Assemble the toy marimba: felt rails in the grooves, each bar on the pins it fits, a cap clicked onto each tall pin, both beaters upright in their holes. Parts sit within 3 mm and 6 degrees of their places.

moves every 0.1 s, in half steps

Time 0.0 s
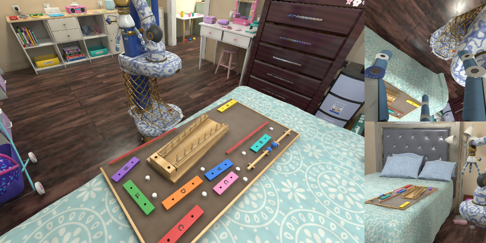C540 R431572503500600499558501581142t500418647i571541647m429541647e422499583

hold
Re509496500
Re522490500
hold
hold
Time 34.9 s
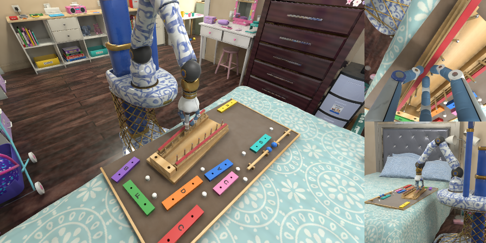C540 R512627399499600500578501438017t500488648i515511648m484511648e478504443

Rt500521488i496486495m504486494
hold
hold
R502500500496500499500t500505498i501497499m500498499
R504502501492500500500t500508496i501496498m501497498
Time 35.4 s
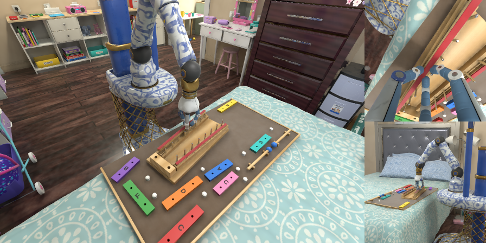C540 R512627399500600499578500438017t500488648i515511647m484510647e478504443

R504504501492500500500t500512495i501494498m501495498
R504504499492498500500t500516493i500491497m502492497
R502506498t500519491i500489497m502489497
R502506500t500521489i499486497m503486497
R500506500
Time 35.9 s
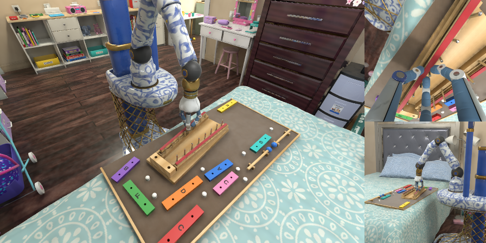C540 R513628398500600494579497439017t500489648i516511646m485512647e480504444

R500506502
R500506502
R500506500
hold
R500502500
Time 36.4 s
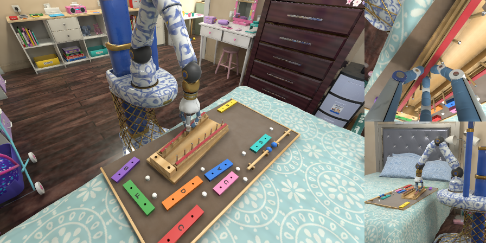C540 R513630399500600494579497439017t500489648i516511647m485511647e481505443

Rt500505497i498496500m500495499
Rt500508496i497494500m500493498
Rt500510494i496491499m500490497
R500496500t500514492i496489498m500488496
R498490500502502502500t500517490i497487497m501486496
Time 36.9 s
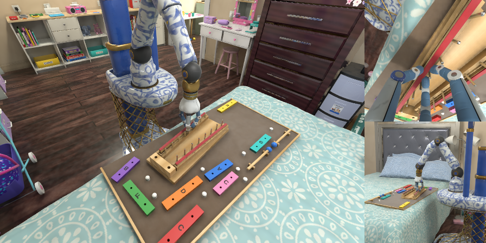C540 R513629399499600494579497439017t500487648i514510648m484510646e480505444

R500492498503504505500t500521488i498486495m502485495
R500498498505504507500
R500504498
R500506500t500508498i501498499m502498501
R500506500t500512496i501497498m502497501
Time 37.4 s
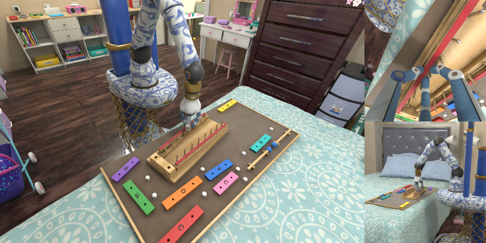C540 R513630398496600496578501437017t500487648i515511647m484511647e482506443

R500506500t500516495i501496498m503496501
R500506500t500519492i500493497m503492499
R500506500t500521489i499489497m503488497
Rt500522486i498486497m502485495
hold
hold
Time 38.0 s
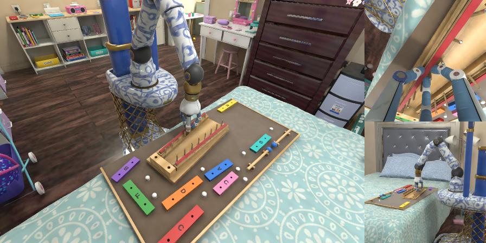C540 R513631399496600496578501437017t500490648i516512646m485512648e482506442

Rt500504497i498494500m499494498
Rt500503497i498495500m500496498
Rt500502499i500498500m500498500
Rt500502500i501501500m500501501
Rt500501500i502502500m499501501
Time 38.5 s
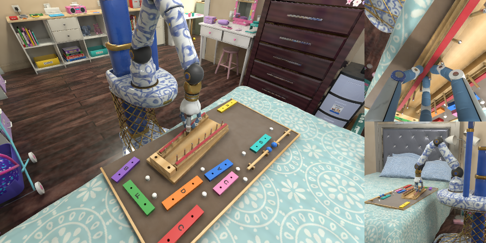C540 R513631399496600496578501437019t500487649i515511646m485512648e482506442

R500502500t500501499i503502500m498501500
Rt500500499i504502500m497502500
Rt500495499i507503501m494503500
Rt500485498i514506501m489504500
Rt500484498i518507500m489503499
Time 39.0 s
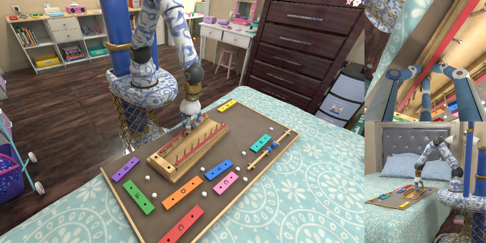C540 R513631398496600496578501437036t500477647i524515647m477515647e482506442

Rt500490499i513505500m495500499
Rt500498500i503501500m500498499
Ri497498500
hold
Rm501499500
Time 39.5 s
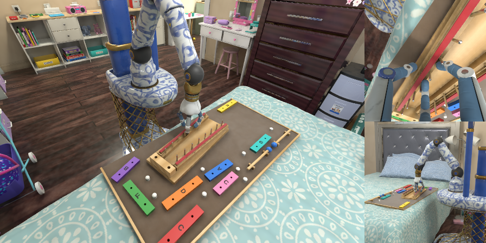C540 R513631398496600496578501437045t500472647i530517646m475514646e483506442

hold
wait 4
R500496498
R500490498
R500482500
R502476502i498499500
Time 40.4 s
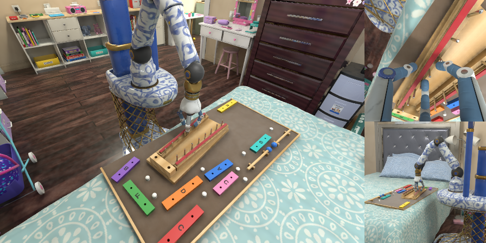C540 R513628398496600496578501437043t500472647i529517646m476514646e482505443

R507472506i497498500
R517472516i496498500
R539478535500502500500i496498500
R559488556502504500500
R574494572502504498500
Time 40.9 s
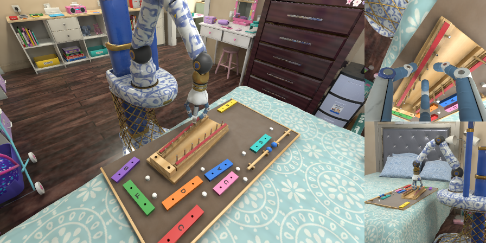C540 R523623408496600497576501436040t500472647i524514646m476514646e483503449

R580498580502504498500
R584498582500506498500
R584500582500506498500
R584500582503506497500
R582500582503506497500
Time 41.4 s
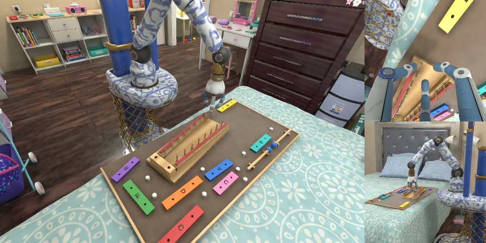C540 R543623427497600498573501432039t500472647i524514646m476514646e492505457

R584500581503506497500
R584500581502506498500
R584506581502506498500
R580514580503506497500
R570532569
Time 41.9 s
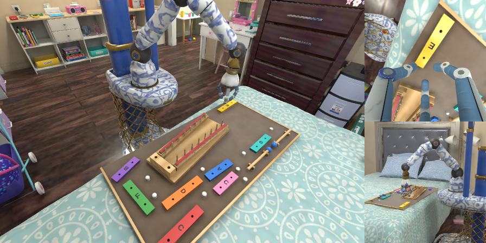C540 R567625451499600500569501428039t500472647i524514646m476514646e504511464

R555546555501502496500
R534550532500502498500
R514542511500502498500
R502524500
R500508500
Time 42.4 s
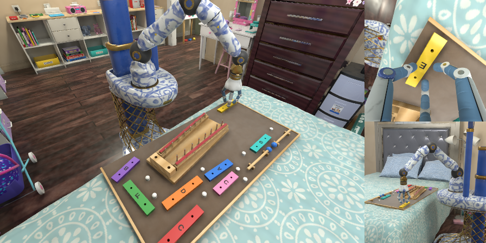C540 R573635457499600500568501427039t500472647i524514646m476514646e513519466

hold
hold
Rt500497500i503501500m498502500
Rt500492500i508504500m493504500
Rt500488500i511506500m490506500
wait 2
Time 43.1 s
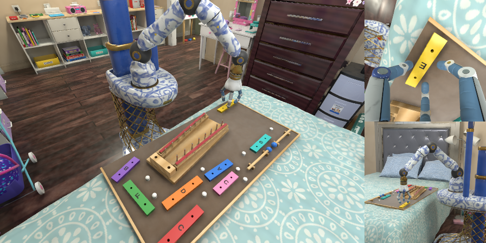C540 R573635457500600501568500427057t500463647i531518646m469518647e513519466

hold
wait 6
R500502500
R500512500
R502520502500500498500
R502526502
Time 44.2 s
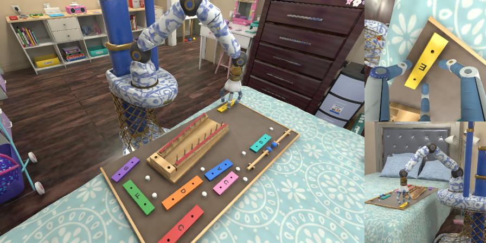C540 R574637457500600501568500427064t500460647i535520646m466520647e514520466

R500526502
R500516500
hold
hold
hold
Rt500516500i490494500m510494500
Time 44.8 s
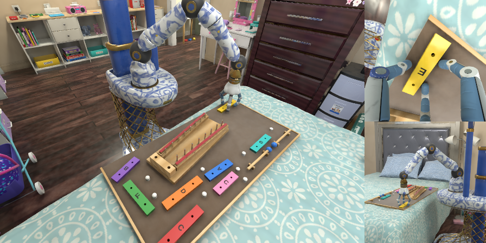C540 R574641457501600501568500427064t500460647i535520646m466520647e515522466

hold
Rt500514499
Rt500509499i495497500m505497500
Rt500513497i493495499m506495499
Rt500517496i492493499m508493498
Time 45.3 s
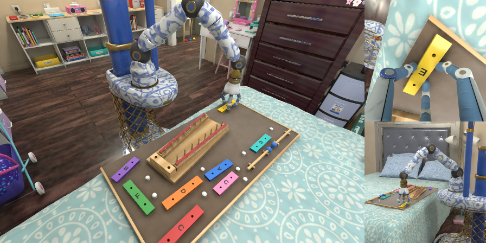C540 R574641457501600501568500427044t500473648i527517647m474517647e515521466

Rt500520494i491490498m508490497
Rt500522492i491487497m508487496
Rt500523490i491484495m508484495
Rt500523488i493482494m508482494
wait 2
R498484500498498500500
R497464497498492500500
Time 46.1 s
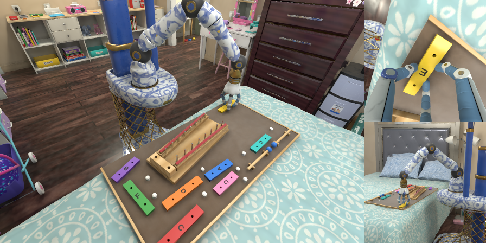C540 R574641457501600501568500427040t500475648i524517647m475517647e514521466

R490438488500478500500
R483422474500464500500
R469426456500452500500
R458440441500444500500
R451458434500442500500
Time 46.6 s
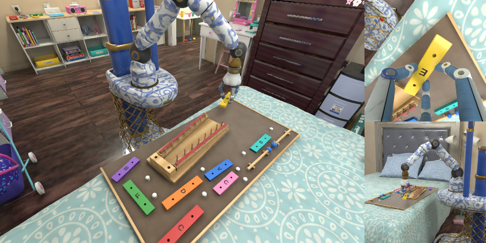C540 R567623448502600500589499455040t500475648i524516647m475517647e503511461

R450472431500442502500
R450486431500442502500
R452492432500440502500
R452496432500440502500
R452498432500442500500
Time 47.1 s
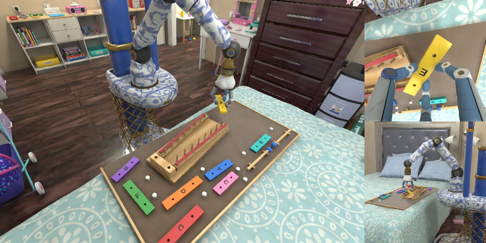C540 R554619430501600500600499507040t500475648i524516647m475517647e492507451

R450500431500442500500
R450498429500442500500
R447498425500442502500
R446500422500442502500
R446500422500446500500
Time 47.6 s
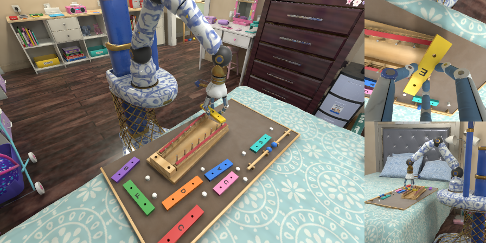C540 R542618413500600500585500552040t500475648i524516647m475517647e483507441

R449502427498456500500
R461508446498470500500
R476512468500484500500
R491510486500492500500
hold
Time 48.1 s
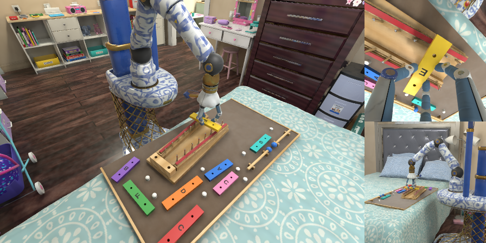C540 R532620399501600500566499575040t500475648i524516647m475517647e477509435

hold
hold
R498500500
R496502499500502500500
R492504500500504500500
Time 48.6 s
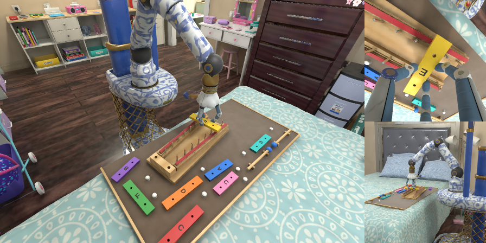C540 R531621398501600500566500575040t500475648i524516647m475517647e477509435

R492506500
R496508499
R498510500
R500510500
R500510500
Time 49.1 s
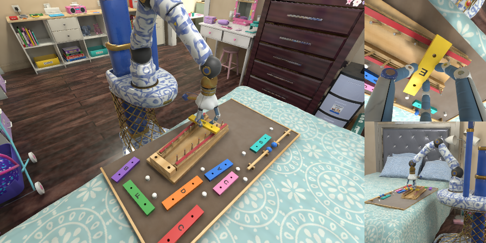C540 R531623398501600500567500574040t500475648i524516647m475517647e478509434

R500510500
R500512500
R500512500
R500510500
R500508500
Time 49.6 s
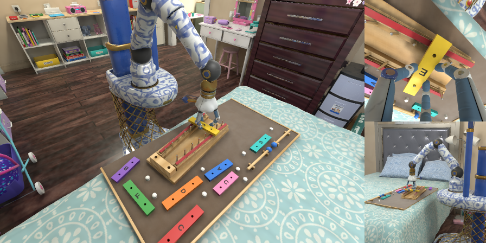C540 R531626398501600500567500574040t500475648i524516647m475517647e479511433

R500508500
hold
hold
hold
R500500502t500502500i500498500m500498500
R502500502t500501500i500499500m500499500
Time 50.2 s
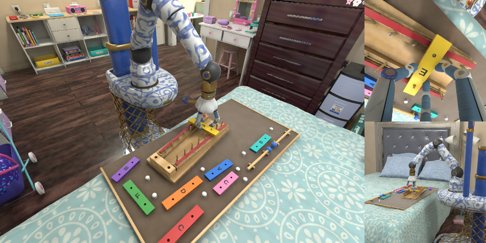C540 R531628399501600500567500574042t500473648i525517648m475517647e479511433

Rt500499500i501500500m499500500
R502498502t500500499i501500500m499500500
R502494502t500499499i502501500m498501500
R500490500i503501500m497501500
R500482500t500493499i506502499m494502499
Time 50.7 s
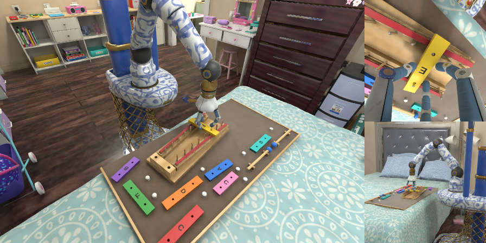C540 R531627399501600500567500574046t500471648i527518648m473518647e479511433

R498476500t500488498i509504499m490504499
R494472492500504500500t500489499i507503499
R484472480500510500500t500495500i504501500m496501500
R467478458500530500500t500499500
R451488438500550500500
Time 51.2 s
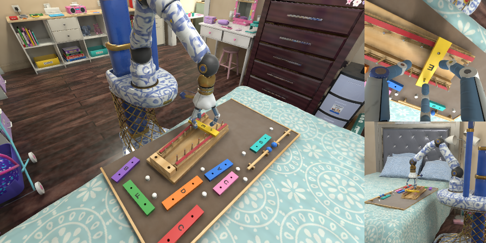C540 R526620393501600500577500563065t500460647i535521647m465521647e475508435

R442496430502564502500
R442498430502570502500
R446500432500572500500
R447500435498572500500
R450500440498572502500
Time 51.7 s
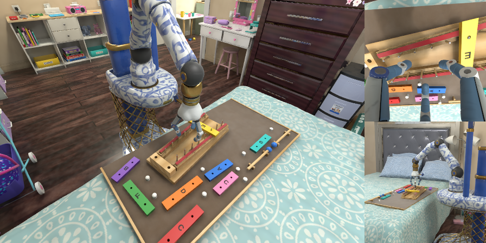C540 R511619375501600500600499504065t500460646i535520647m465521647e472510430

R452500442500572502500
R454500442500570500500
R455500445500570500500
R457498445500572502500
R457500445500572502500
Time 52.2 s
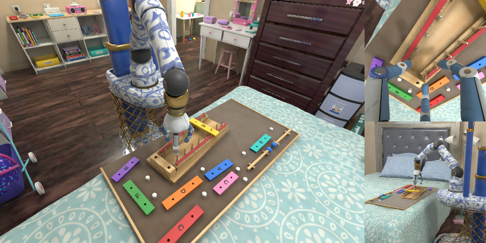C540 R499619360500600501581500442065t500460646i535520647m465521647e472514425

R455500445498572500500
R453500446498572500500
R455498447500572502500
R455500445500572502500
R454502442498572500500
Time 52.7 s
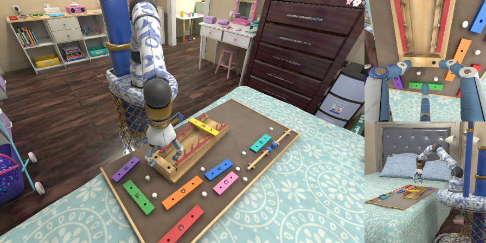C540 R488619347500600501535501406065t500460646i535520647m465521647e472521418

R452502442498572500500
R450504440500572502500
R450508440500570502500
R449516437498570500500
R447526435498572500500
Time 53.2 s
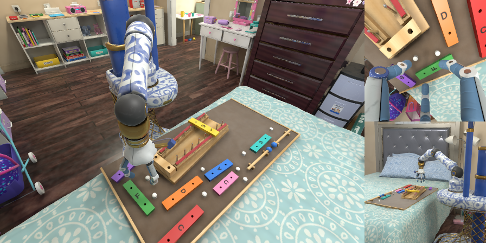C540 R475621331500600500470500405065t500460646i535520647m465521647e469534408

R452542440500568500500
R460556452500560502500
R474556470498542502500
R490546488496526499500
R497526497498512500500
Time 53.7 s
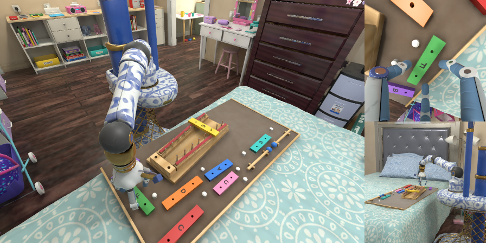C540 R467634321500600500429500429065t500460646i535520647m465521647e465552400

hold
hold
hold
R502512498498498502500
R503522497
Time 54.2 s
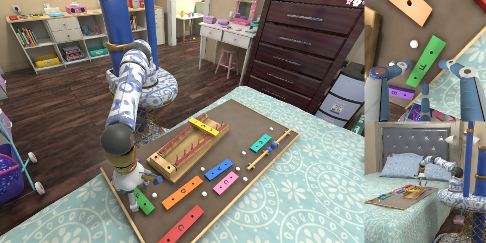C540 R467636321499600499430499429065t500460646i535520647m465521647e466553400

R502528498498498500500
R500528498
R500518500
hold
hold
hold
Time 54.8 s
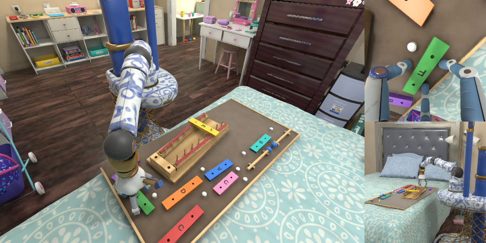C540 R467641320500600499430499428065t500460646i535520647m465521647e466555399

Rt500509500i492495500m509495500
Rt500515501i490494500m510494500
Rt500515500
Rt500510500
Rt500510498i496497499m504497500
Rt500514497i494494498m506494499
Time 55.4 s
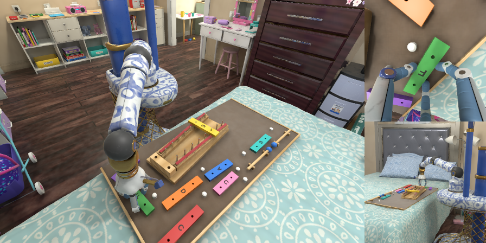C540 R467641320500600499430499428044t500472648i527517647m473517647e466555399

Rt500518495i493492497m508492498
Rt500520493i492489496m508489497
Rt500521491i491486495m509486496
Rt500522489i491483494m509483494
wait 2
R500482500500496500500
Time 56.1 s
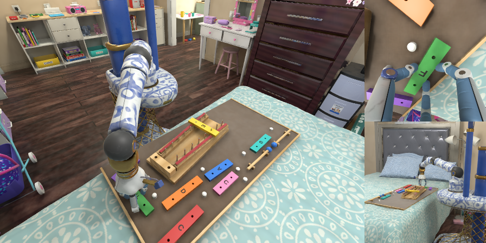C540 R467641320500600499430499428041t500475648i525517647m475517647e466555399

R502462502500490500500
R506442510500474500500
R514434518500456500500
R524434530500446500500
R532444540502440500500
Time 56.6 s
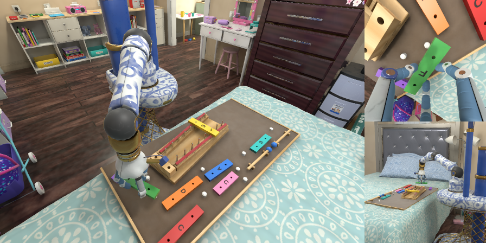C540 R470625325500600498458498409041t500475648i525517647m475517647e467543403

R537458547502438502500
R538470548502438502500
R540478550502438500500
R538484550502438500500
R538488548502438500500
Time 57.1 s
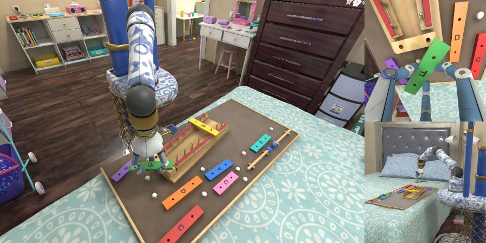C540 R480619337499600498514498401041t500475648i525517647m475517647e470527413

R539492546502438500500
R537496545502440500500
R535498545502440500500
R535498545502438500500
R535500545502438498500
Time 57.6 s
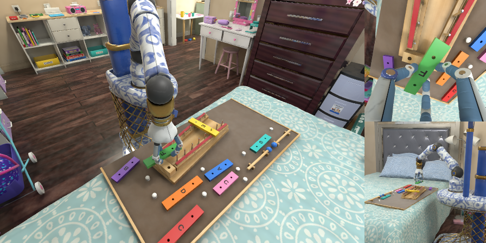C540 R489618348499600499561499421041t500475648i525517647m475517647e471519420

R535498545502440498500
R535498545502438500500
R537500545500438500500
R535500543500438500500
R535500545502440500500
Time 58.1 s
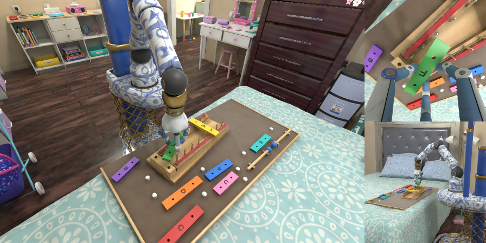C540 R499618360500600499594500466041t500475648i525517647m475517647e470514425

R537498547502440500500
R538498548502438500500
R538498548500438500500
R540500550500438500500
R541500552502440498500
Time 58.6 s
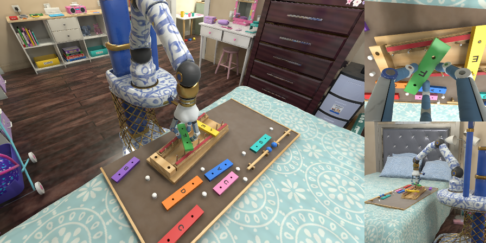C540 R510618374500600499596501528041t500475648i525517647m475517647e471510429

R543500555502440498500
R545500557502440500500
R545500557500442500500
R543500555500450500500
R533506542500466500500
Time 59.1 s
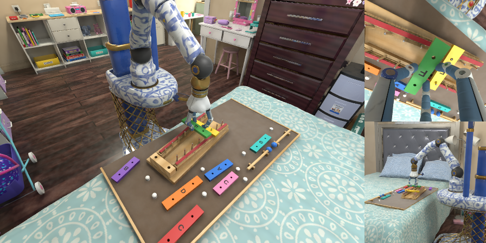C540 R522619389500600499571501571041t500475648i525517647m475517647e472508433

R522512530502480500500
R510510512502490498500
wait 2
R500500500
hold
R498504498500502500500
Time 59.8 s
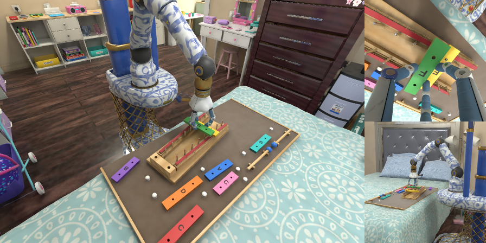C540 R524620391500600500566500575041t500475648i525517647m475517647e474509433

R497508497
R498510498
R500510500
R500512500
R500512500
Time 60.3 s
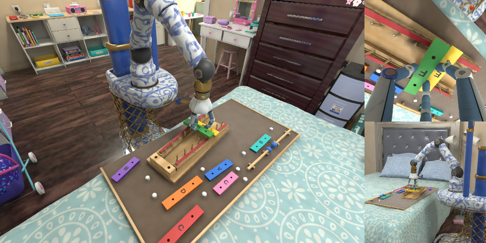C540 R523623391500600500567500575041t500475648i525517647m475517647e474510432

R500512500
R500510500
R500506500
R500502500
hold
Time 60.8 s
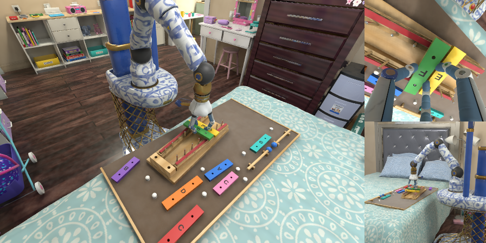C540 R523625391500600500566500575041t500475648i525517647m475517647e475511431

hold
Rt500502500i499498500m500498500
R500500502t500501500i500499500m500499500
R502500502t500499500i501500500m499500500
R502498502t500500499i501500500m499500500
R502494502t500500499i502501500m498501500
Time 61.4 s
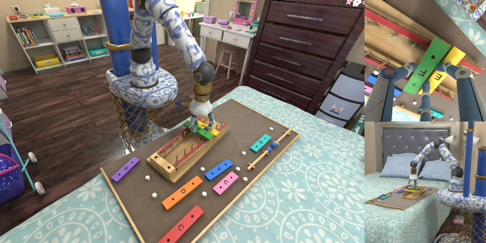C540 R524625391500600500567500575045t500472648i526518647m474517647e475511431

R502490500t500499499i503501500m497502500
R500482500t500492499i507503500m493503500
R500476498500502502500t500487499i511505499m490504499
R505476489500504500500t500490499i508503499m493502499
R514482476500510500500i503500499m497500499
